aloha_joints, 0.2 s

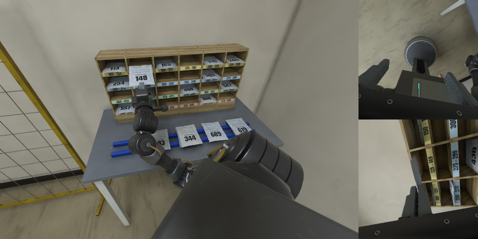R joints 22 14 -10 122 62 -30 57, 570 -485 1104, 70 -68 24, 17 -17 -97, 3. L joints 162 20 -100 114 -72 68 -170, 300 119 1289, 0 0 -100, 0 -100 0, 110. Torso joints 694. Base. Head -57 39. Camera 98 -72 1402, 43 -65 -63, -83 -55 0
[2.822, 0.354, -1.737, 1.993, -1.258, 1.179, -2.971, 1.00, 0.384, 0.249, -0.172, 2.134, 1.077, -0.526, 0.991, 0.03, 0.694, 0.000, 0.000, 0.000, -0.986, 0.680]

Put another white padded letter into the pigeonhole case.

[2.822, 0.353, -1.738, 1.992, -1.258, 1.178, -2.973, 1.00, 0.433, 0.255, -0.146, 2.101, 1.077, -0.594, 0.981, 0.00, 0.695, 0.000, 0.000, 0.000, -0.986, 0.680]
